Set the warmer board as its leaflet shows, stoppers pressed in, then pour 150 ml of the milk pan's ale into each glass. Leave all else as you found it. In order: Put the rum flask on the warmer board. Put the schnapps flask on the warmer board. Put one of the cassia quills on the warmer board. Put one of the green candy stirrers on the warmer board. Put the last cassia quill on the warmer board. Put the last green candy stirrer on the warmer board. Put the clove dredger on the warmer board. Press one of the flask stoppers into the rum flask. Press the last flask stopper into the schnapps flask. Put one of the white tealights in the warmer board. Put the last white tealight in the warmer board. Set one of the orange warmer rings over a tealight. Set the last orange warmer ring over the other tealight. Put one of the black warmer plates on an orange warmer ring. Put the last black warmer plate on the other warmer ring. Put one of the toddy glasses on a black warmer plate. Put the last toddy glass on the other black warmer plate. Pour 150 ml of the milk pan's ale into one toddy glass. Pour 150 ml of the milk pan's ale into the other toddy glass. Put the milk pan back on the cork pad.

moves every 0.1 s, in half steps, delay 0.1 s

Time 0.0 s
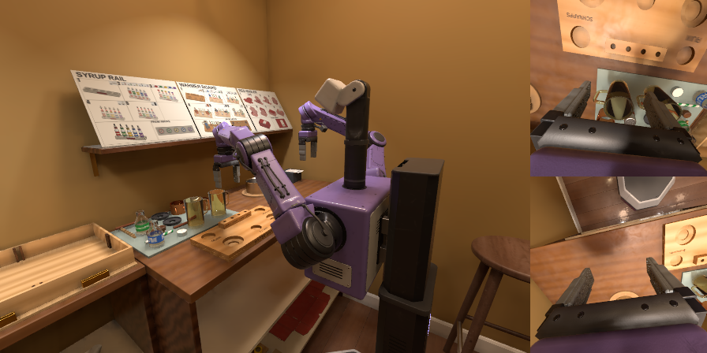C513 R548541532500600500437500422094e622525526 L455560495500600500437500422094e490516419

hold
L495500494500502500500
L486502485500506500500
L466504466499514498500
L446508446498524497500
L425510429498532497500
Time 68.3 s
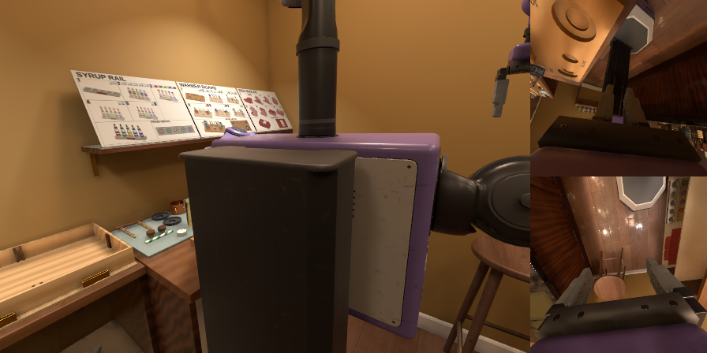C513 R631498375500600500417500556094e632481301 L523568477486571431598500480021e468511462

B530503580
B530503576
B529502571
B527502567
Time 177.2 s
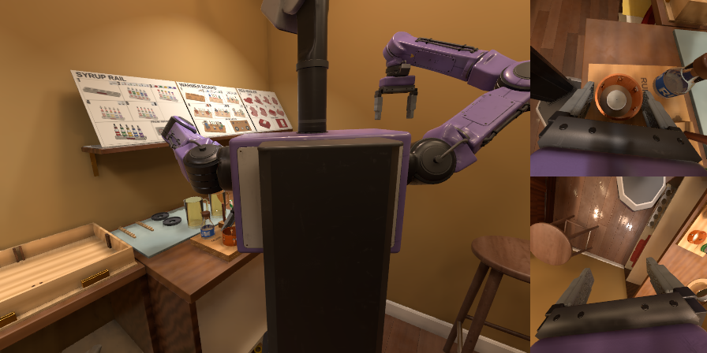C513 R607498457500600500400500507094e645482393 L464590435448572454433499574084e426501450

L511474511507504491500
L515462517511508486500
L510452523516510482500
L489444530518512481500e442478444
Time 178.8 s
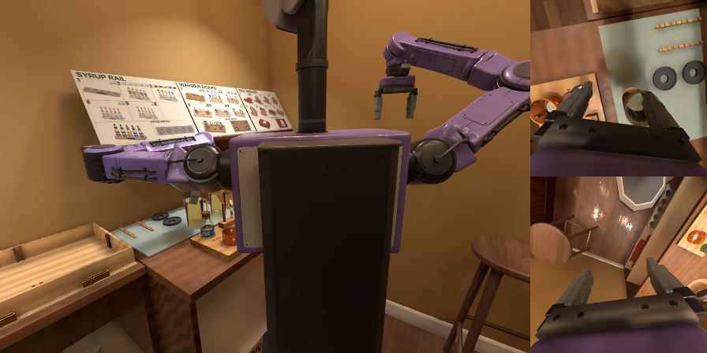C513 R607497456500600500400500507094e646482393 L420565464470593481448501586090e391517405

L387548566
L393564569498502506500
L406572571499500507500
L419578574499498507500
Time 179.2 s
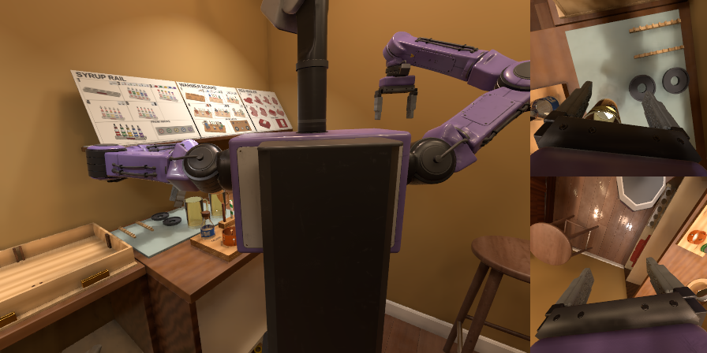C513 R607497456500600500400500507094e646482393 L402573475469593480449502586090e392516406

L440574570499496507500
L466560557501496506500
L486542540
L496522522503498502500
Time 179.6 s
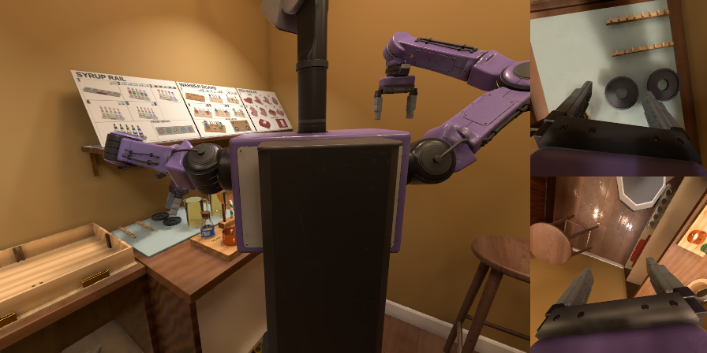C513 R607498457500600500400500507094e646482393 L393585486466591478447501585090e396510418

hold
hold
L500502500500500500500
hold
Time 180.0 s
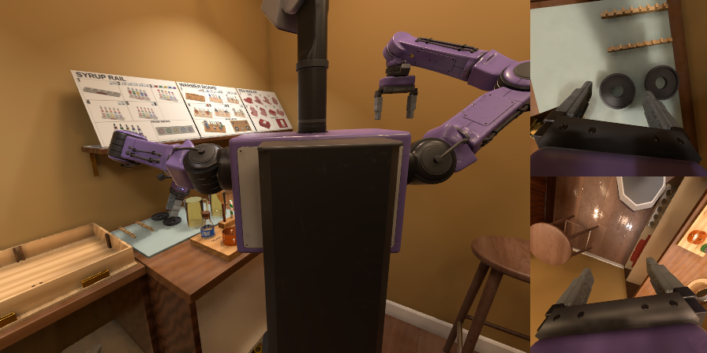C513 R607497456500600500400500507094e645482393 L392587488466591478446500584090e398509422

hold
L498510499
L494522495
L489538494
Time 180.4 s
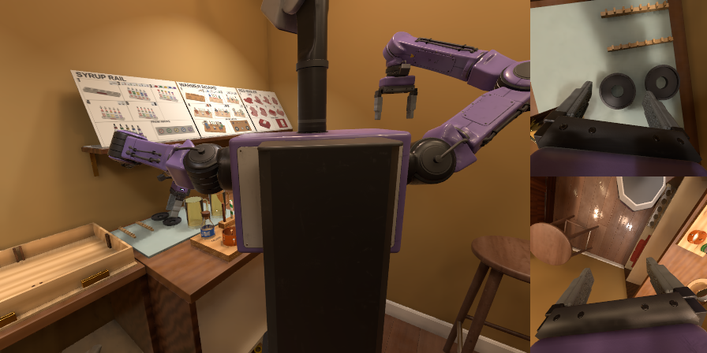C513 R607498457500600500400500507094e645482393 L392588488466591478446500584090e398509422

L488548493
L489544494
L494534495
L497520498
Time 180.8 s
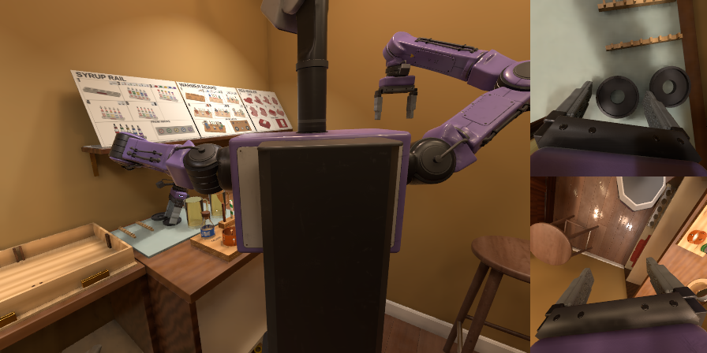C513 R607498457500600500400500507094e645482393 L391595487466591478446500584090e398511423

hold
hold
L500500500500500500475
hold
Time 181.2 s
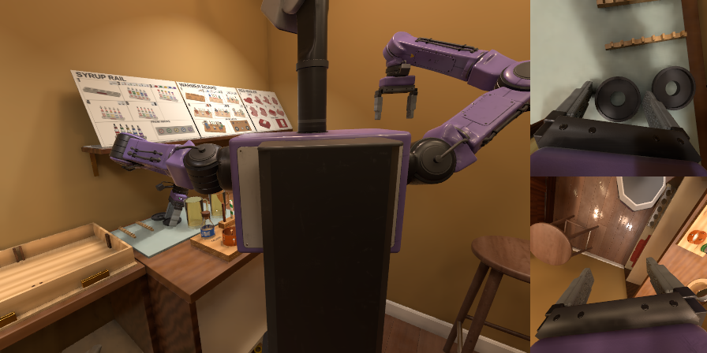C513 R607498457500600500400500507094e645482393 L390597487466591478447500585090e398511423

hold
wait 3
L500490500500504500500e495506491
L502480504500510500500
L513460523500518500500
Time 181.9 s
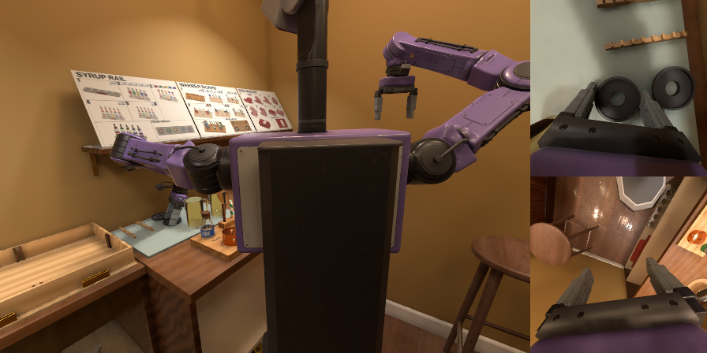C513 R607498457500600500400500507094e645482393 L390596487466591478447500585076e398511423

L529444541500524500500
L553428559500528500500
L571418566500530500500
L586414562500528500500
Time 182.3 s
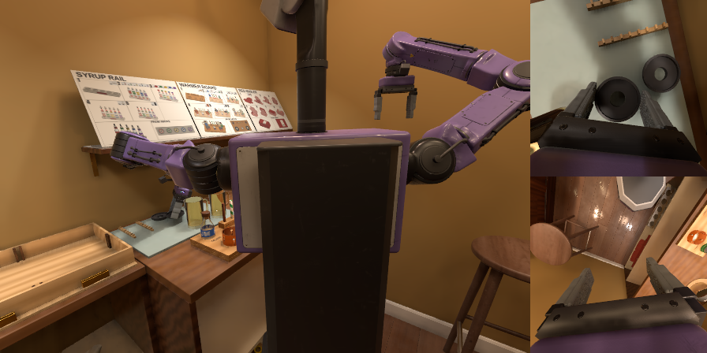C513 R607497457500600500400500507094e645482393 L394589492463591483458500591076e399509424

L595410551500524500500
L598410536500518500500e533458529
L603410525500514500500
L607414515500510500500
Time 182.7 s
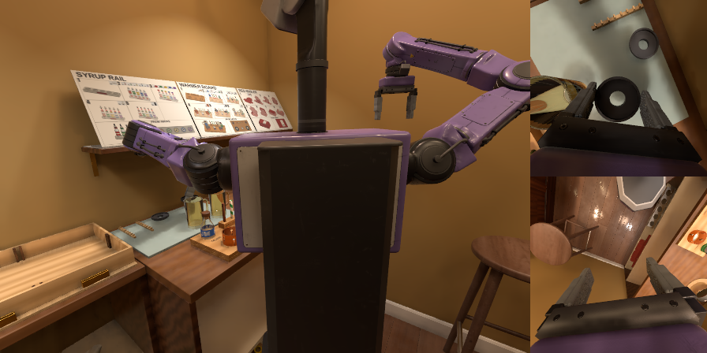C513 R607498457500600500400500507094e645482393 L409574501461591488472500596076e405501431

L613422508
L621436498
L628450489e553454529
L632466481500496500500e558458530
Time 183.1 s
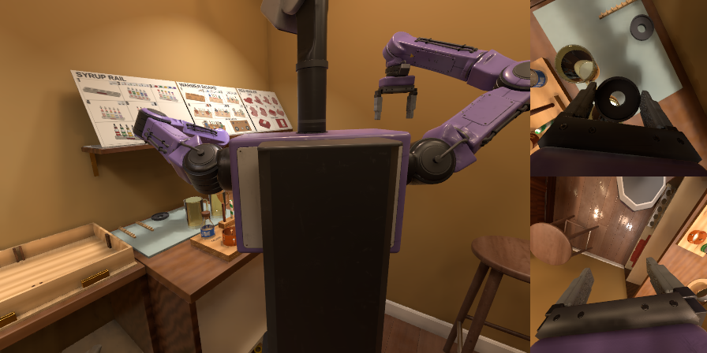C513 R607498457500600500400500507094e645482393 L428561503460591490476500597076e413493435

L635480476500494500500e562462531
L635496471500490500500e568466533
L636508466500486500500e573472534
L634520462500484500500
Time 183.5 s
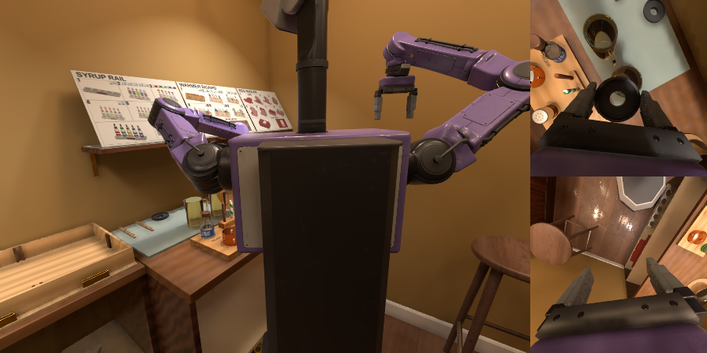C513 R607498457500600500400500507094e645482393 L450557500460591489473500596076e423486440

L632530461500484497500
L629540459500482497500
L625550458500480497500e580504537
L620560460500480500500e580516540
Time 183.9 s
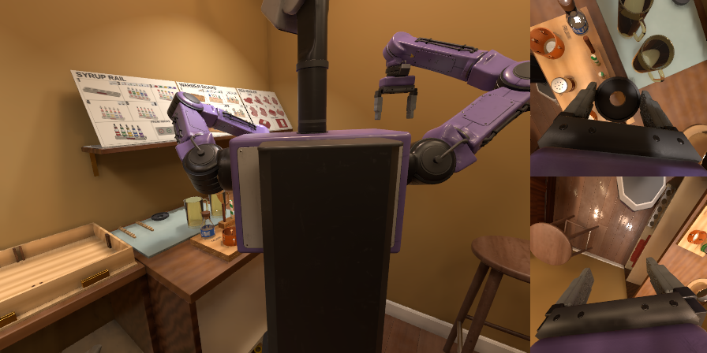C513 R607498457500600500400500507094e645482393 L473561493462591486465500594076e437483446

L615568463500480500500
L607574470501478498500
L595578476501478498500
L571566484501482498500
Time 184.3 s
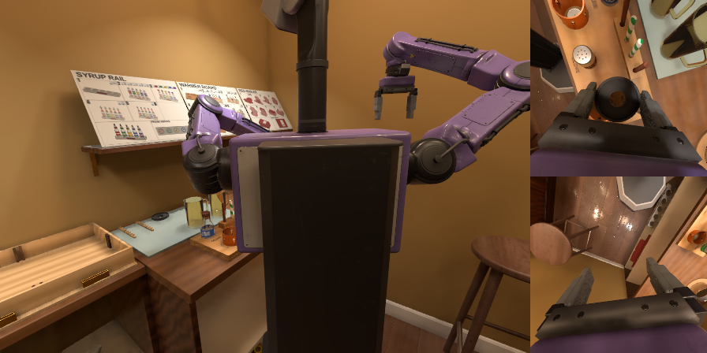C513 R607498457500600500400500507094e645482393 L492572487463591481454500589076e451486452

L543552491500488497500
L521530496
hold
L501504498500498500500
